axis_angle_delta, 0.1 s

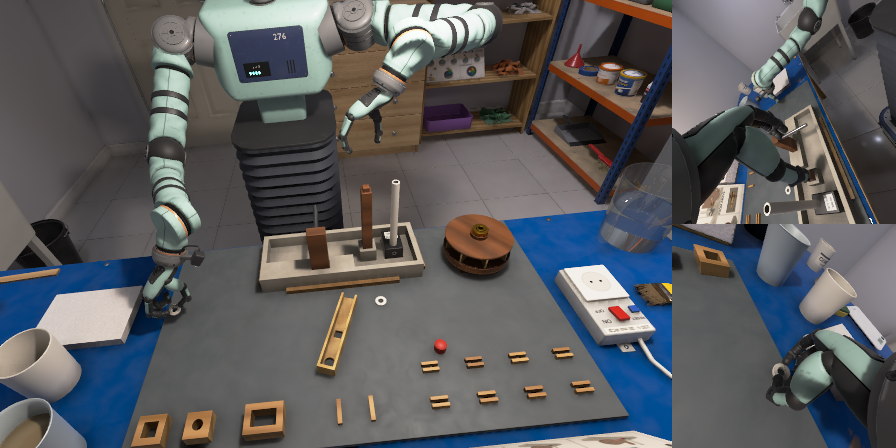R 630 -226 35, 9 17 -98, 50 -86 -10, 10, tips 15 23 90, 15 54 92, 5 37 57. L 423 200 271, 0 0 -100, -33 94 0, 56, tips 13 -5 105, 18 -74 105, 4 -73 105. Base. Camera 1110 124 650, -75 0 -66, 7 100 -7

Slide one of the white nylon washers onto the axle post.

right position: -0.1 0.2 0.0; rotation: -0.37 0.17 0.91 1.1; gripper: 0.6; thumb: 0.0 0.2 -0.1; index: 0.0 -0.3 -0.1; middle: 0.0 0.0 0.0
left position: 0.2 0.1 -0.1; rotation: -0.55 0.82 -0.13 0.1; thumb: 0.0 0.0 0.0; index: 0.0 0.0 0.0; middle: 0.0 0.0 0.0
base: 0.0 0.0 0.0
